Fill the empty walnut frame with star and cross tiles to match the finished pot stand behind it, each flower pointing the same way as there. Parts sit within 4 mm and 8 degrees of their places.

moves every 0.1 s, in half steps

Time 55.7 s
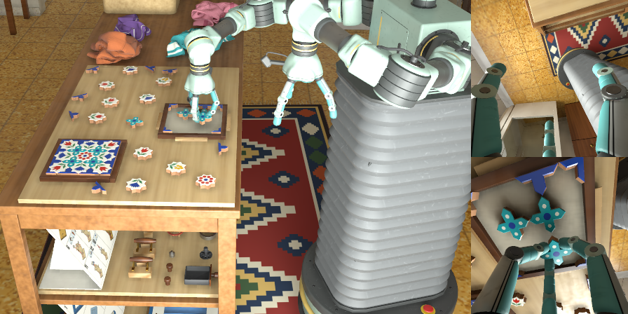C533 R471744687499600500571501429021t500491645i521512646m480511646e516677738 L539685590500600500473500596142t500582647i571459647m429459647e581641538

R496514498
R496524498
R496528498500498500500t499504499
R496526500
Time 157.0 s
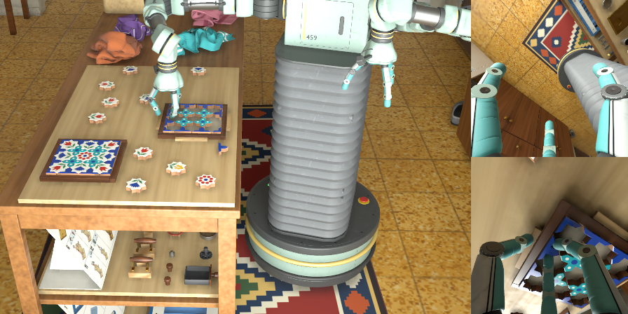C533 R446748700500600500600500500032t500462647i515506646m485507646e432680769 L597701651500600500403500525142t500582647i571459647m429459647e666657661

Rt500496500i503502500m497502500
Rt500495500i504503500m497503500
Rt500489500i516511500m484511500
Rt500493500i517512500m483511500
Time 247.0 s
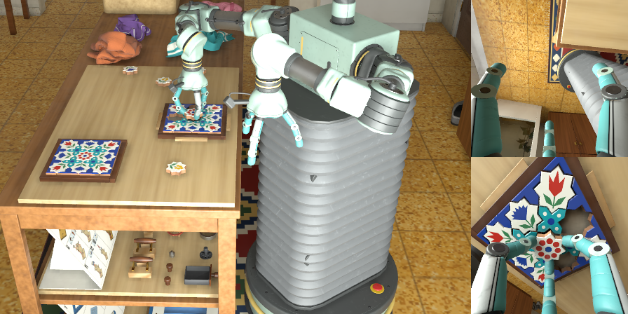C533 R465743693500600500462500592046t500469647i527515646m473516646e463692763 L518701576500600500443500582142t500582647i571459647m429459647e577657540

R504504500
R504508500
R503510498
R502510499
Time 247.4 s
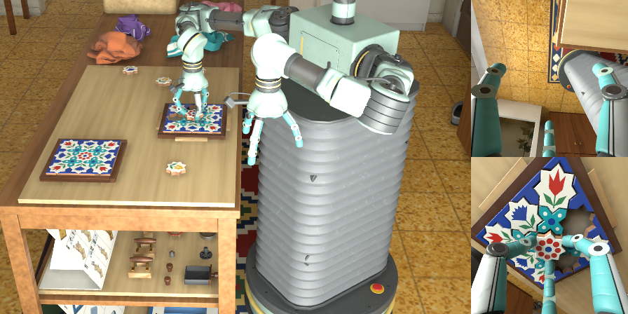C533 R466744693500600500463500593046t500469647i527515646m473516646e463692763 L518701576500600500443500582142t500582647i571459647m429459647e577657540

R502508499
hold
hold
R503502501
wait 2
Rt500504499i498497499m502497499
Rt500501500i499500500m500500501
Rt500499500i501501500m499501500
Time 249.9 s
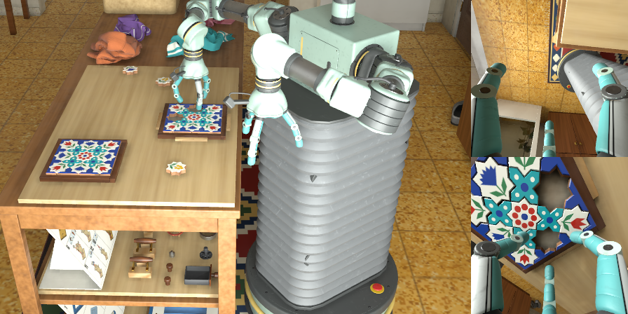C533 R465741712500600500462500592075t500455647i540523647m460523646e477682781 L518701576500600500443500582142t500582647i571459647m429459647e577657540

R498500669500496500500
R500500668e652414581
R500500668501496502500e645424560
R501500670e636438544
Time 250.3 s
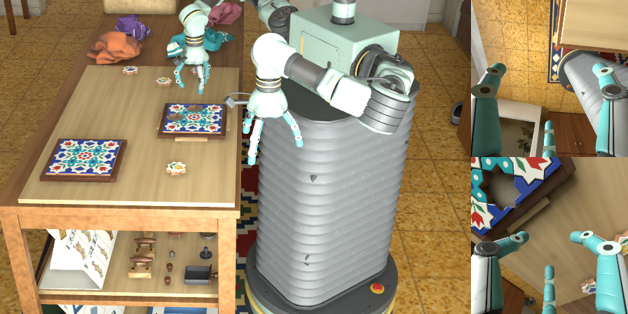C533 R464741736500600500460500592075t500455647i540523647m461523646e502668797 L518701576500600500443500582142t500582647i571459647m429459647e577657540

R500500673501496502500e621448530
R500502668e600458519
R500504661500496500500e583468512
R500508645e560480507
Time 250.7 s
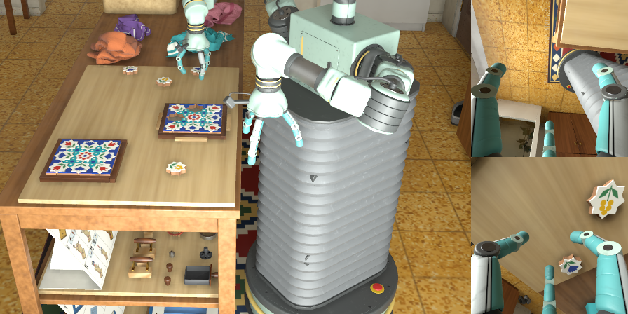C533 R464741767500600499458501591075t500455647i540523647m461523646e521660801 L518701576500600500443500582142t500582647i571459647m429459647e577657540

R502512624
R501516594503498501500
R502518564
R502516536
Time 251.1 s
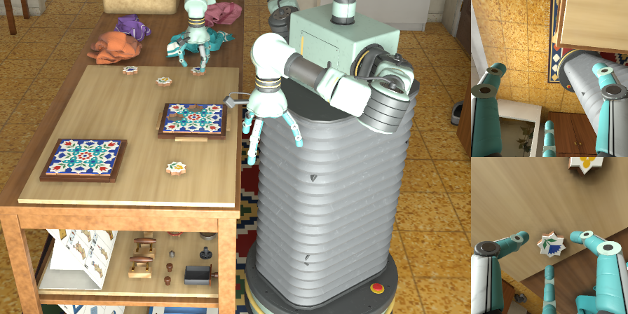C533 R463743784500600499457501590075t500455647i540523647m461523646e526659802 L518701576500600500443500582142t500582647i571459647m429459647e577657540

hold
R503506505
hold
hold
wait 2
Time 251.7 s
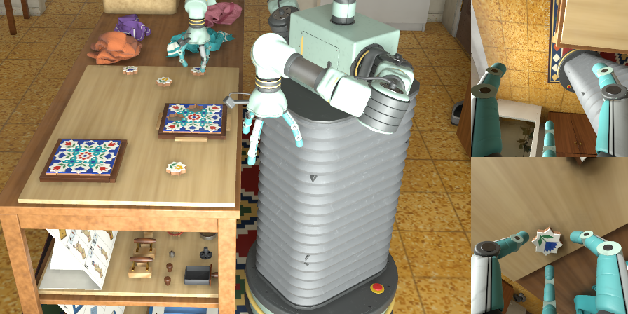C533 R463745787500600500457500590075t500455647i540523647m461523646e526659802 L518701576500600500443500582142t500582647i571459647m429459647e577657540

hold
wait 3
R502514499498498501500t500504500i497498500m503498500
R503526498t500505500i496498500m504498500
R503528498t500505500i496498500m504498500
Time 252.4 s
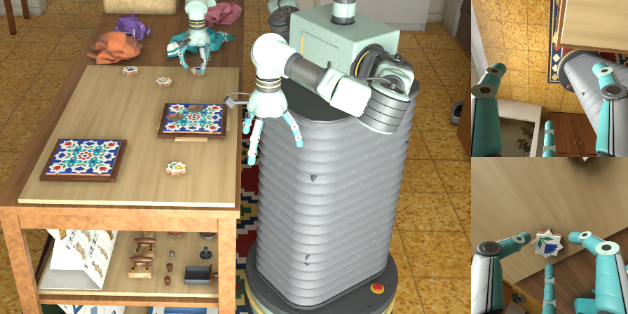C533 R463747786500600499456500590068t500458647i537521647m463521646e526660802 L518701576500600500443500582142t500582647i571459647m429459647e577657540

R504522500t500505500i496498500m504498500
Rt500505500i496497500m504497500
R503506501t500506500i496497500m504497500
Rt500506500i495497500m504498500
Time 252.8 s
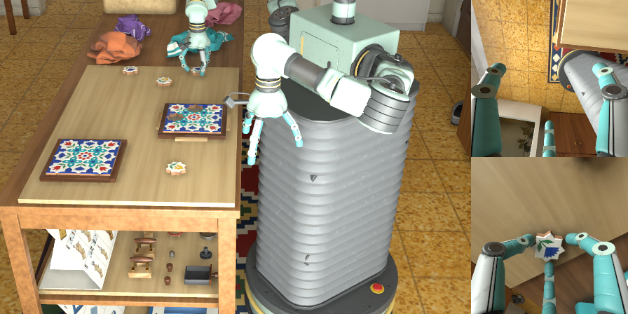C533 R463749786500600499456500590059t500464647i533519647m467519646e525661802 L518701576500600500443500582142t500582647i571459647m429459647e577657540

Rt500506500i495498500m504498500
Rt500503500i495498500m504498500
Rt500499500i495497500m504498500
Ri500499500m504498500
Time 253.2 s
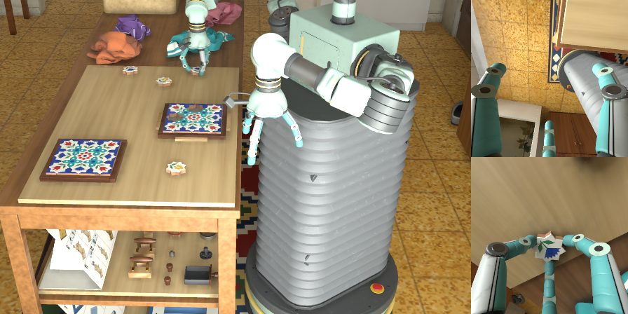C533 R463749786500600499456500590049t500467647i528516647m472517647e525661802 L518701576500600500443500582142t500582647i571459647m429459647e577657540

Rt500504499i497498499m502498499
Rt500509498i493496497m506496498
Rt500509498i491495497m507496498
Rm507496498
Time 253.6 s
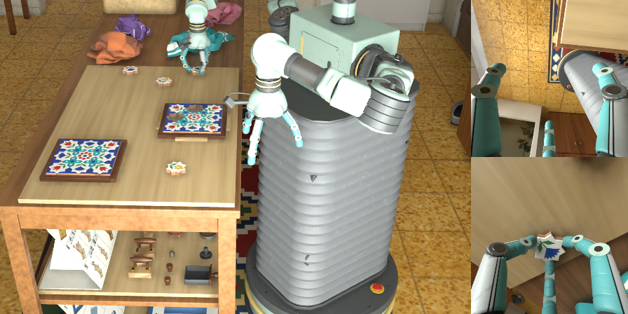C533 R463749786500600499456500590045t500469647i526516646m474516646e525661802 L518701576500600500443500582142t500582647i571459647m429459647e577657540

Ri493494498
Rm506495498
hold
R502488499
R502470499
R503456494
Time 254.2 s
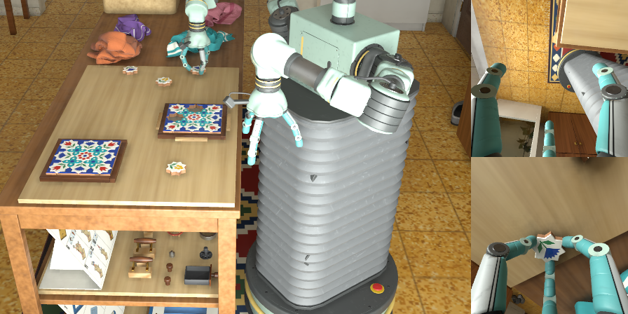C533 R463748786500600499456500590045t500469647i526516646m474516646e526660802 L518701576500600500443500582142t500582647i571459647m429459647e577657540

R505456481e508488498
R504464451
R503470413500502500500
R503478376
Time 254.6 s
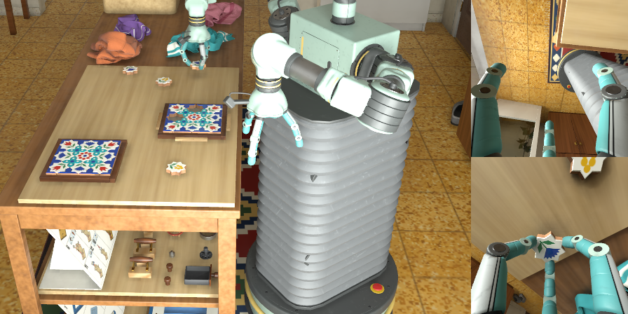C533 R463741782500600499456500590045t500469647i526516646m474516646e526658802 L518701576500600500443500582142t500582647i571459647m429459647e577657540

R505486347500504500500e438514492
R506494333e418530489
R506498329500504500500
R506500329
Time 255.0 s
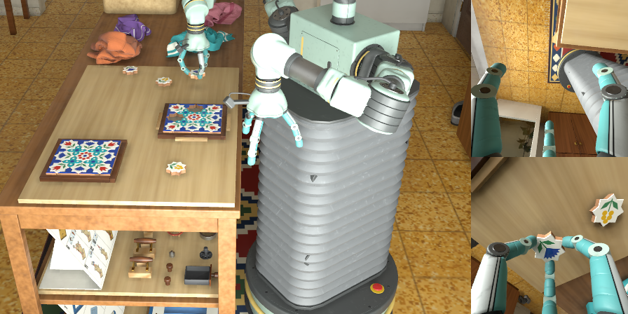C533 R464739755500600500458500591045t500469647i526516646m474516646e514662800 L518701576500600500443500582142t500582647i571459647m429459647e577657540

R507500330500504500500
R508502332
R507504339497504499500
R506510354497504499500
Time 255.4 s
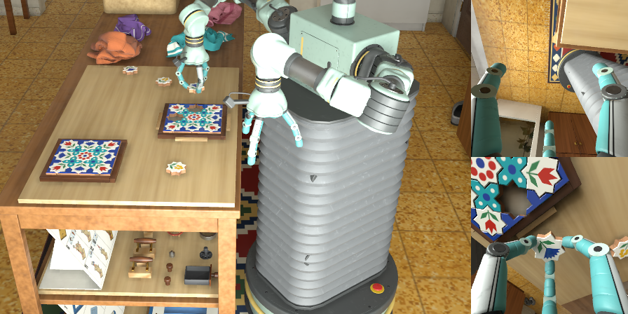C533 R465739727500600500460499591045t500469647i526516646m474516646e491673792 L518701576500600500443500582142t500582647i571459647m429459647e577657540

R506516377i495494498
R506520406
R505520437500502500500
R505518465
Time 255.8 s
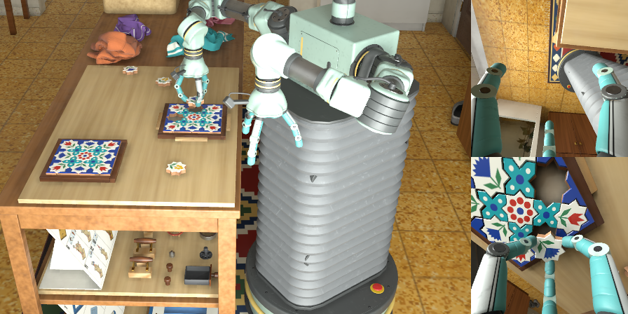C533 R465741711500600500461500592045t500469647i526516646m474516646e476685780 L518701576500600500443500582142t500582647i571459647m429459647e577657540

R503512485
hold
hold
hold
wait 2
